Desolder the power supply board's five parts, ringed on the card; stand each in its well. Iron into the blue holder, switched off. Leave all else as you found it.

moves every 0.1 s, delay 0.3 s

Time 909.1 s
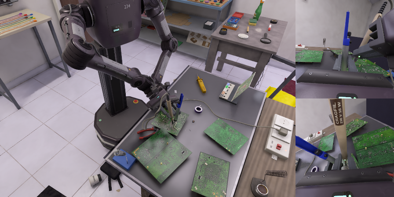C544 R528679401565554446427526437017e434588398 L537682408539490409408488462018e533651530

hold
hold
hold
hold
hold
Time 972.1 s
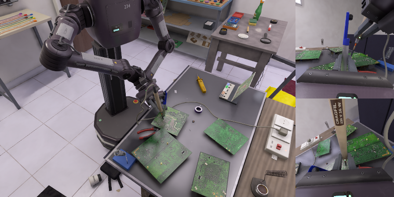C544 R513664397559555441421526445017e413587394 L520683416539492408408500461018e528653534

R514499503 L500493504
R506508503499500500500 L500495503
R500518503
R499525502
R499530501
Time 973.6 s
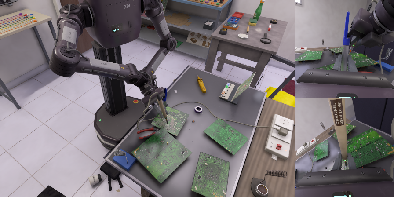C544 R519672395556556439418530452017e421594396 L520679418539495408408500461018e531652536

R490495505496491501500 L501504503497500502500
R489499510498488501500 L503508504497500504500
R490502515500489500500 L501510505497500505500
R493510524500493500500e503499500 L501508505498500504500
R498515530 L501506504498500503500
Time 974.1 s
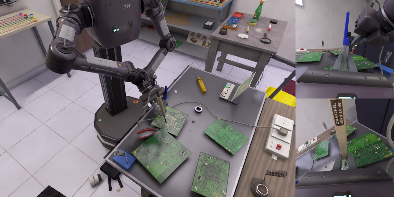C544 R517669396559554440421526445017e418588395 L520678418539490408408497461018e530652536

R499515527 L502505503
R498512521 L501503502499500501500
R497508515
R497505510
hold
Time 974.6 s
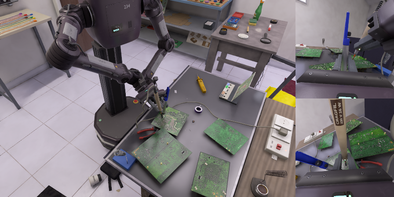C544 R514674408565554447427526437017e423586395 L521682420540489409408489462018e528653537

R499500501
hold
hold
hold
R499501501
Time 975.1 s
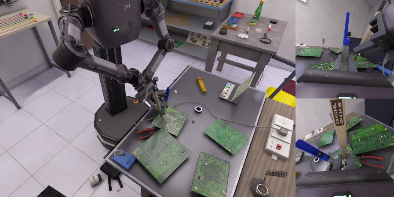C544 R513677412565554447427526437017e427588396 L521682420540488409408489462018e528653537

R499503502
R499504502
R499503502
R499501501
R499501501
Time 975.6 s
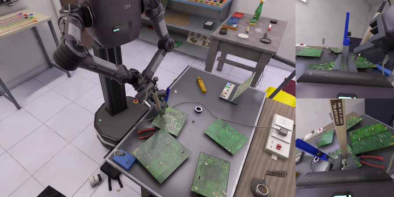C544 R513678412565554447427526437017e427588396 L521682420540488409408489462018e528653537

hold
L499499500
hold
hold
L500499501
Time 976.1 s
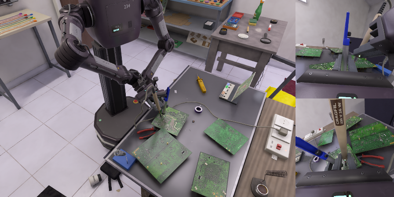C544 R513679413565554447427526437017e429588397 L521682420540488409408489462018e528653537

hold
hold
hold
hold
hold
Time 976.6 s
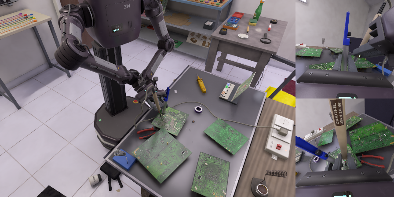C544 R513679413565554447427526437017e429588397 L521682420540488409408489462018e528653537

hold
hold
hold
hold
hold
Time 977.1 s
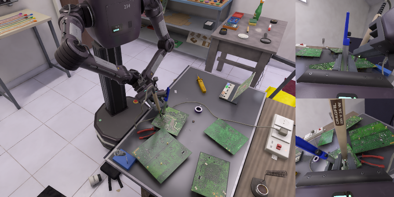C544 R513679413565554447427526437017e429588397 L521682420540488409408489462018e528653537

hold
hold
hold
R500496498 L498500498501500499500
R501492494 L495500495503500497500
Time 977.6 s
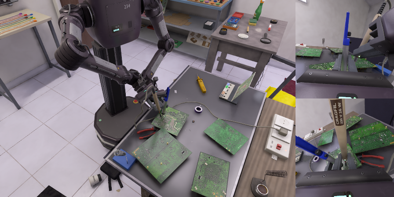C544 R513679413565554447427526437017e429588397 L521682420540488409408489462018e528653537

R504490485 L492500493505500495500
R506492480 L490502493506500493500
R506495487 L493505496504500495500
R504498498 L498507500
R505499504 L500505502
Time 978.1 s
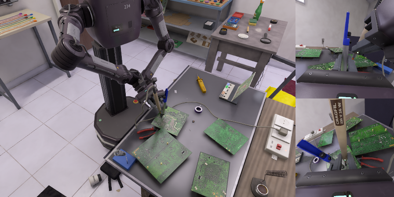C544 R514676409565555447427526437017e425587396 L519683418539491408408494461018e527653535

R506499505
hold
R502499502
hold
hold
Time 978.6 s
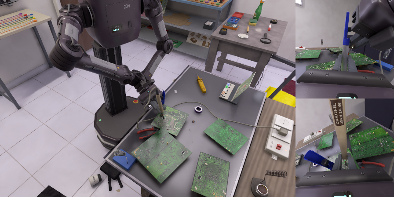C544 R516675407565554447427526437017e424588396 L518684416539491408408499461018e526654534

hold
hold
R498496499 L500497502
R495493498 L503489504e513494503
R494489502 L511481513
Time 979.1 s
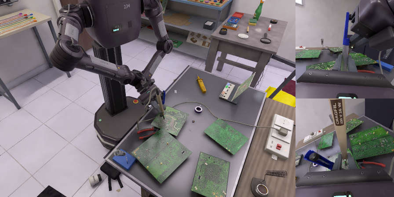C544 R517675407565554447427526437017e424588396 L518684416539491408408499461018e526654534

R495487508 L521477523
R496483516 L527476530
R497481522 L530475532
R497482522 L531474532
R497484518 L529475531
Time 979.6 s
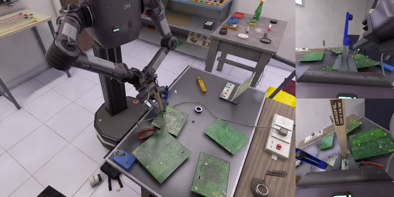C544 R515671407565554447427526437017e421586395 L523677422539493408408500461018e534650539

R498486515 L525479526
R498489511 L520483521
R498493508 L513487514e512484510
R499496505 L507492509
L503496504
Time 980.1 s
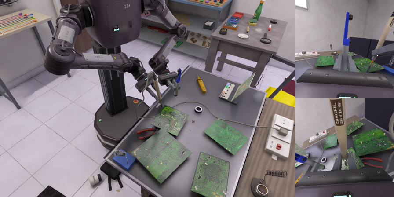C544 R513662418565554447427526437017e416593395 L539664439539493408408500461018e549636556

R499498501
hold
hold
hold
hold
